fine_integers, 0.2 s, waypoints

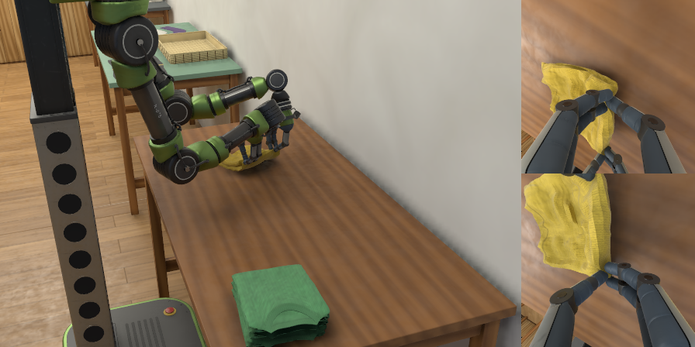R 458 62 67, -5 29 -96, 40 -87 -28, 0, tips 0 -9 145, 12 4 146, -12 3 146. L 576 119 69, -17 23 -96, 36 -89 -28, 0, tips 0 6 145, 12 -2 145, -12 -7 147. Base. Camera -49 -1675 876, 27 86 -43, 95 -31 -3
45783,6212,6736,-27843,-5988,-169,0,0,-859,14543,1151,381,14632,-1152,336,14621,57588,11899,6932,-28157,-5686,1818,0,0,625,14464,1152,-227,14457,-1151,-674,14710,0,0,0

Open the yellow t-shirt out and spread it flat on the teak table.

45709,6353,7878,-28093,-6054,-240,0,0,572,13926,1151,-553,14197,-1152,-620,14191,57513,12040,7994,-28375,-5720,1771,0,0,-505,13920,1152,332,14206,-1151,441,14239,2,-3,-4
